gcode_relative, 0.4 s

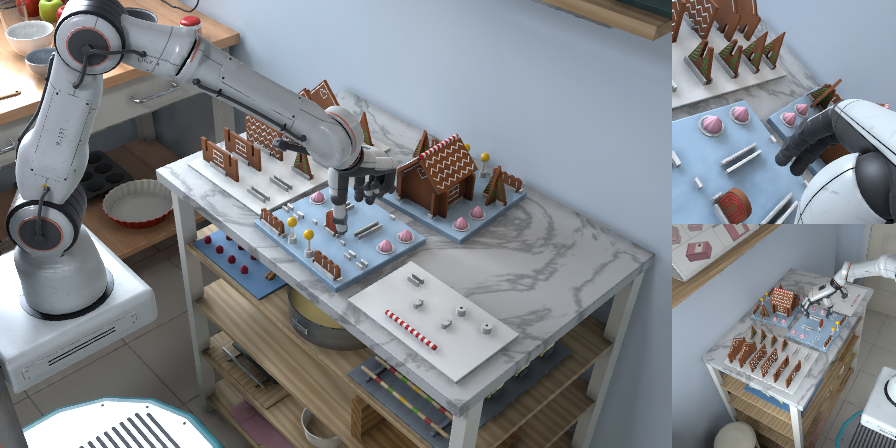R 580 -227 73, 3 1 -100, 92 39 3, 86, tips 22 13 177, 33 121 178, 9 121 178, -14 57 94, -30 56 85. Base. Camera -324 -1167 1031, 54 59 -61, 74 -67 1

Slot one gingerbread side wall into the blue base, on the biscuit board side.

G91 G1 X-10.5 Y67.6 Z6.8 A-0.1 B0.4 C-3.9 S56.7
M100 (thumb) 0.0 11.1 -0.1
M100 (index) 0.0 -14.8 0.0
M100 (middle) 0.0 -14.9 0.1
